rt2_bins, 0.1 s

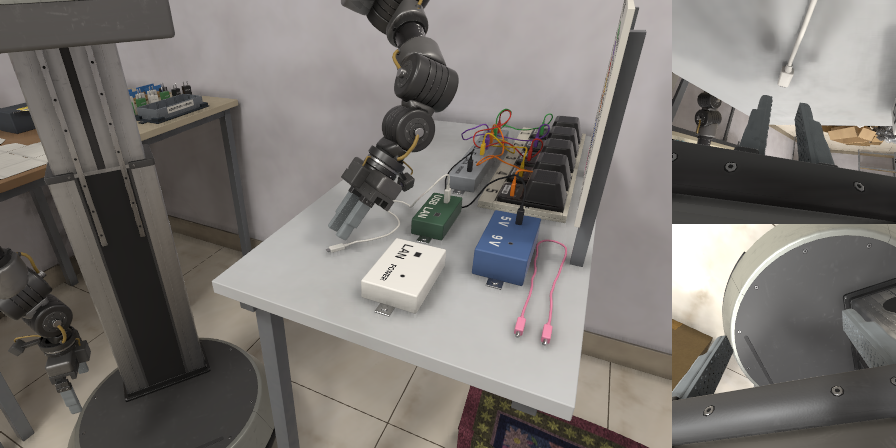R 55 -171 453, 0 0 -100, -99 11 0, 110. L 333 364 846, -3 -64 -77, 100 -3 -1, 25. Base. Camera 958 64 1239, -79 37 -48, 44 89 -4

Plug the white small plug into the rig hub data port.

0 128 128 128 128 128 128 0 127 128 128 127 129 128 198 128 128 128
